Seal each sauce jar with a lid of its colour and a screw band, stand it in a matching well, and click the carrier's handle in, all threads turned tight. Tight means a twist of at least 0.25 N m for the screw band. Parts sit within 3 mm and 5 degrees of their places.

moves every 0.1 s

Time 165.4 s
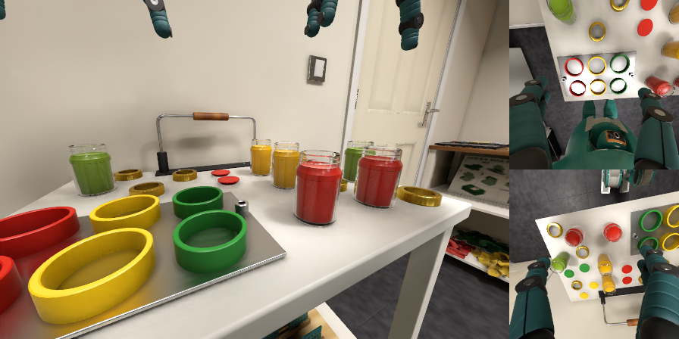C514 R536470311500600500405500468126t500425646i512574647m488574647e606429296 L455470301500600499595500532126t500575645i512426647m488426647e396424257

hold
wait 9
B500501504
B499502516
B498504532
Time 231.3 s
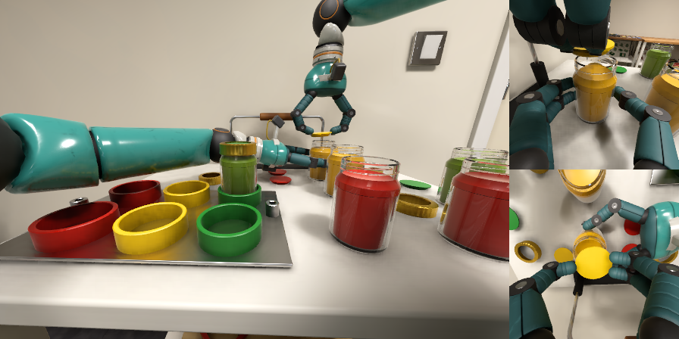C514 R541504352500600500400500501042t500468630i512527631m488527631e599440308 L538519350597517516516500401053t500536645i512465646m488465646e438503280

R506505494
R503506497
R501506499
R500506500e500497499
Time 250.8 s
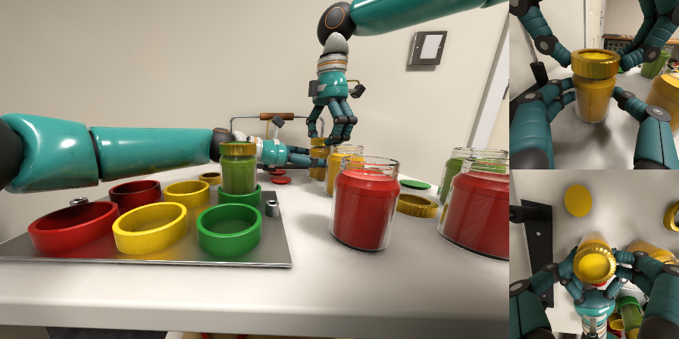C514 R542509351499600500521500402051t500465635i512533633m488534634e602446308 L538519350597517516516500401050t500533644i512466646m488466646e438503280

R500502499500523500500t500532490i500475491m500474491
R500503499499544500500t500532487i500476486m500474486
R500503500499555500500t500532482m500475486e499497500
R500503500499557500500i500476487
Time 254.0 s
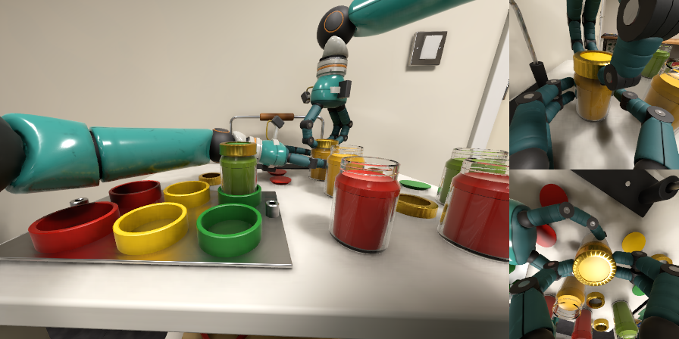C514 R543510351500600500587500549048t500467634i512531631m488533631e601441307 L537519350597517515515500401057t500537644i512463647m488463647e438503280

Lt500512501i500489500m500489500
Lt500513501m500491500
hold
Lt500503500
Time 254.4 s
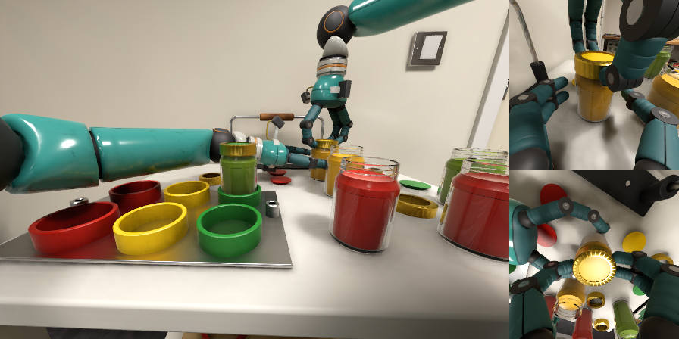C514 R542510351500600500587500549048t500467634i512531631m488533631e601441307 L538519350597517516516500401078t500549645i512454647m488454647e438503280

hold
hold
R500489500
R500475500
R500461501501500500500
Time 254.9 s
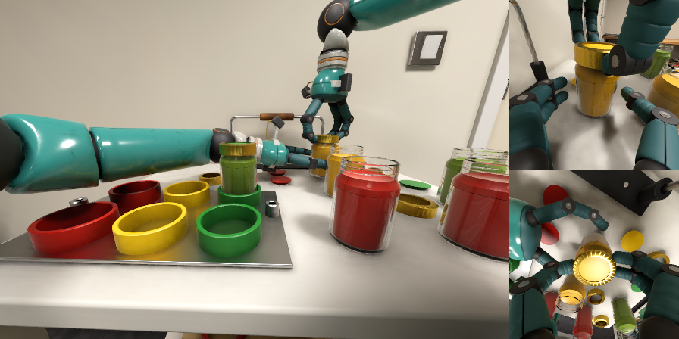C514 R542506350500600500587501549048t500467634i512531631m488533632e601440306 L538519350597517516516499401078t500549645i512453647m488453647e438503280

R500454500
R500447500e496484496
R500443500e493481496 L500498500
R500440500 L500486500e494491504
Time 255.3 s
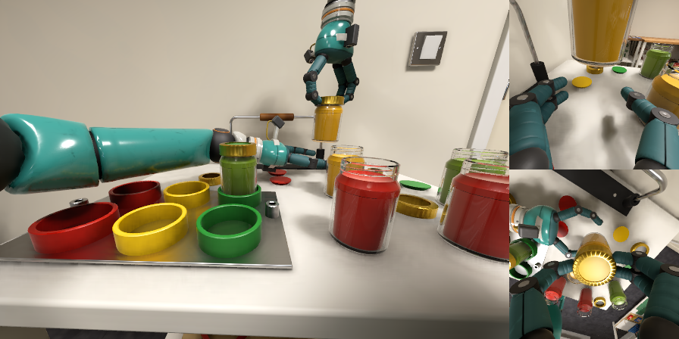C514 R543484351499600500587500549048t500467634i512531631m488533632e600434304 L538519350597516516516500401078t500549645i512453647m488453647e438503280

R499442499 L500472499e488483507
R495443496500497499500 L499462497e485479507
R489446493500494499500 L499459493e482478505
R478452488500490500500 L497462483e475479503
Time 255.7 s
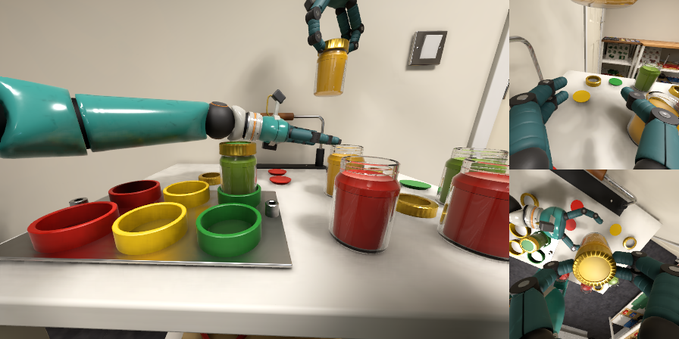C514 R540460349500600500585500552048t500467634i512531631m488533632e593426304 L537504349597517516516500401078t500549645i512453647m488453647e432495283

R468460483500486500500 L495469472e468482499
R459469478500481499500 L493477460501500500500e462483495
R454477476500478499500 L492483449e459480492
R451486474500477500500 L492491443e461477491
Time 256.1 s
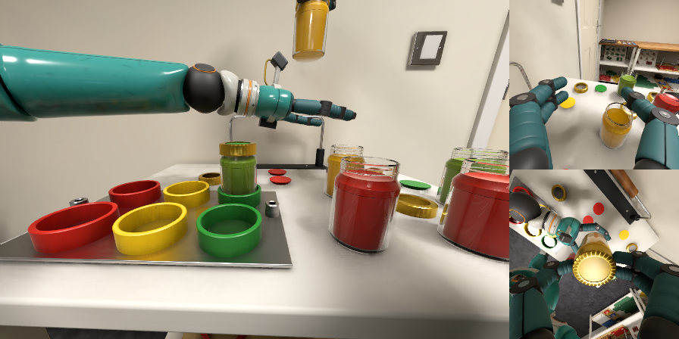C514 R524446341500600500568500573048t500467634i512531631m488533632e581419306 L535493333597517517517500401078t500549645i512453647m488453647e416486281

R450491473500477500500 L492496442e466473491
R449497473500476500500 L492501441e471469491
R449501473500476500500 L492503442
R450505473499476500500 L492506445
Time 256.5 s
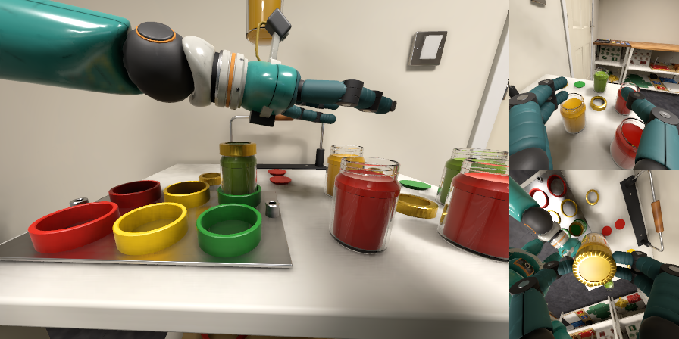C514 R502444330500600501539499592048t500467634i512531631m488533632e566415308 L531493308597517517517500401078t500549645i512453647m488453647e404471278

R450508473499476500500 L493507450e493469496
R451511474500477501500 L495507459e496482497
R454515475500479501500 L496506469e500487499
R466519482500484500500 L498503482e501492500
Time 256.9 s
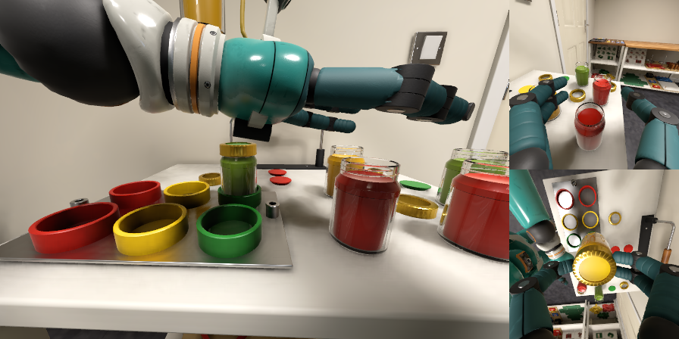C514 R481449319500600500505500600048t500467634i512531631m488533632e549415309 L528496290597517517517500401078t500549645i512453647m488453647e402460276

R481525491500491500500 Le500498500
R493537497500496501500
R499550499e508517513
R501557500e508520513 L500501500
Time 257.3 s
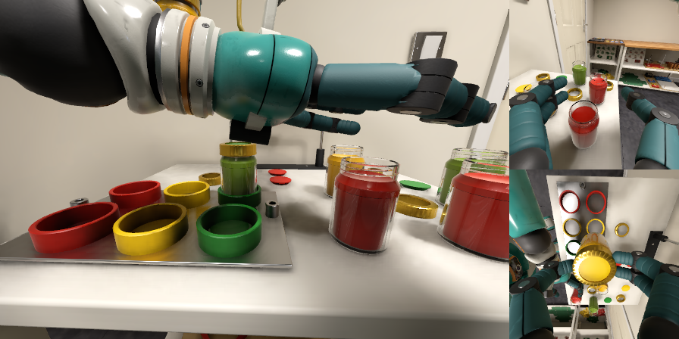C514 R475466316500600500496500600048t500467634i512531631m488533632e547421312 L528496288597517516516500401078t500549645i512453647m488453647e402460276

R500555501e506522513
R500554500e503524513
R501552500e502521511
R501544500e500517508
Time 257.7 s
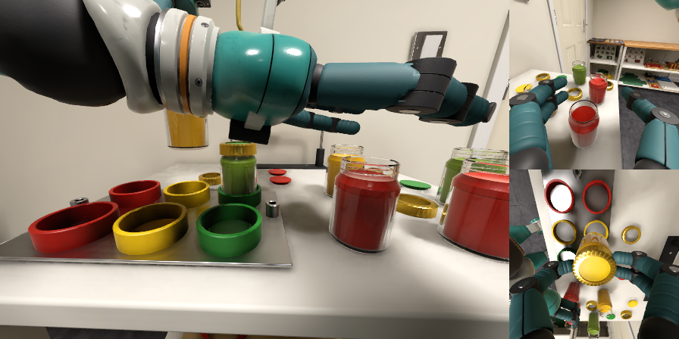C514 R475490316500600500496500600048t500467634i512531631m488533632e549431318 L528496288597517516516500401078t500549645i512453647m488453647e402460276

R500533500e499514506
R500518500e498508503
R500505500t500529485i500480493m500477491
hold
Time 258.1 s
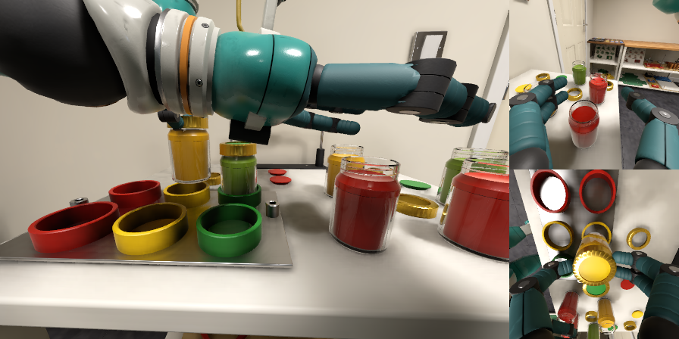C514 R475499316500600500497500600048t500467634i512531631m488533632e549434319 L528496288597517516516500401078t500549645i512453647m488453647e402460276

hold
hold
R495501502
R491503503499500499500t500530483i500479492m500475490
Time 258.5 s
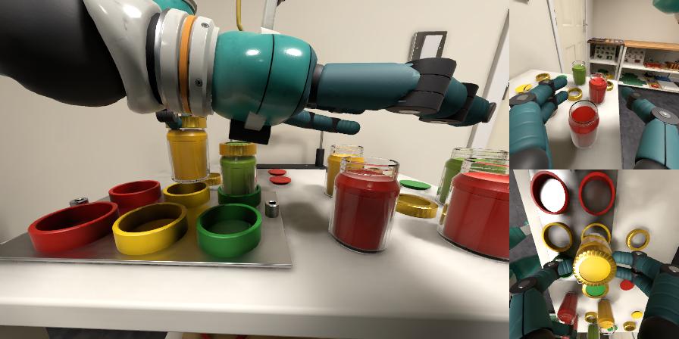C514 R474499317500600500496500600048t500467634i512531631m488533632e548435319 L528496288597517516516500401078t500549645i512453647m488453647e402460276

R491506503
R495507502
R498509501
R499511501
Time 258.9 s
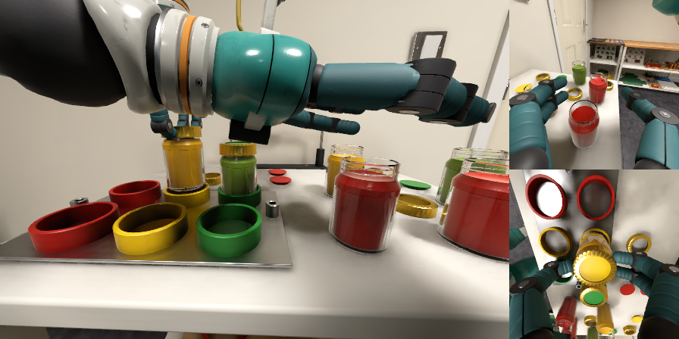C514 R472503317501600500496500600048t500467634i512531631m488533632e545437320 L528496288597517516516500401078t500549645i512453647m488453647e402460276

R500513500
R500512500
R500510500
R500508499
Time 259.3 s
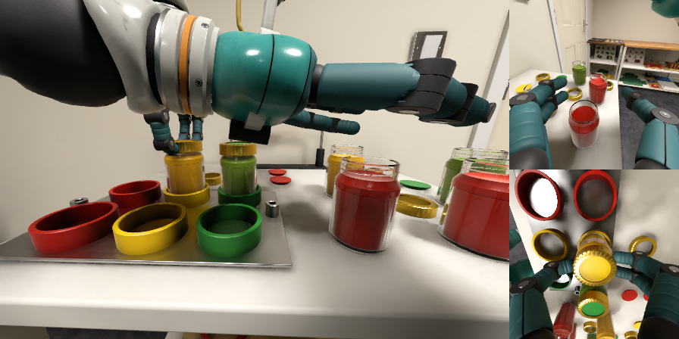C514 R472508318501600500497500600048t500467634i512531631m488533632e545440321 L528496288597517516516500401078t500549645i512453647m488453647e402460276

R500504499
hold
hold
R500502500t500524489i500483494m500480493
Rt500509498i500494499m500493499
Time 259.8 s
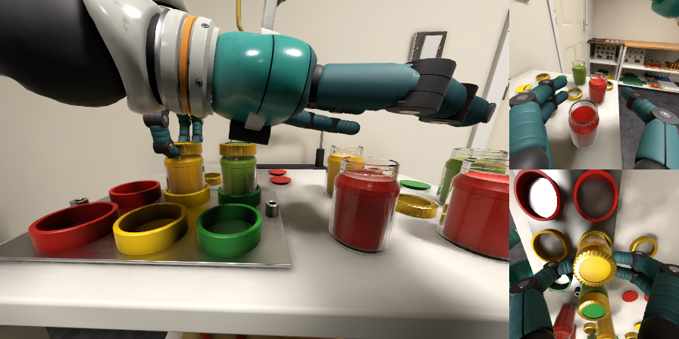C514 R472509317501600500497500600048t500467634i512531631m488533632e544440321 L528496288597517516516500401078t500549645i512453647m488453647e402460276

Rt500499501i500500501m500500501
Rt500498503i500502504m500502504
Rt500497505i500504506m500503506
Rt500497506i500504507m500504507
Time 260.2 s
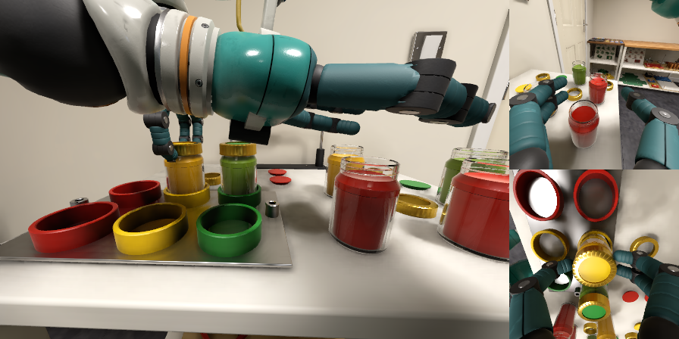C514 R472509317501600500497500600055t500463638i512534636m488537636e544440321 L528496288597517516516500401078t500549645i512453647m488453647e402460276

Rt500495506i500507508m500505508
Rt500496503
Rm500502503
Rt500500499
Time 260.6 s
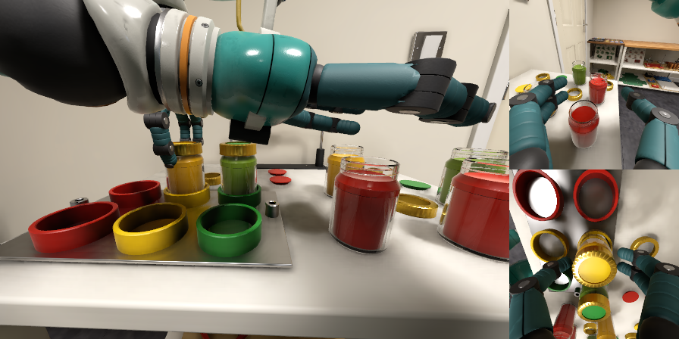C514 R472509317501600500496500600065t500459643i512541643m488541643e544440321 L528496288597517516516500401078t500549645i512453647m488453647e402460276

Rt500500499
Rt500499499
hold
hold
R500487500
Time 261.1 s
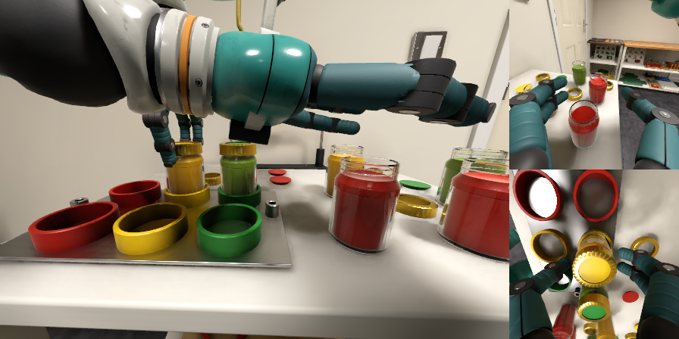C514 R472509317501600500496500600066t500458641i512541643m488541643e544440321 L528496288597517516516500401078t500549645i512453647m488453647e402460276

R502475502
R507472509500498500500e509486496
R513476517500497500500
R522478529500495500500
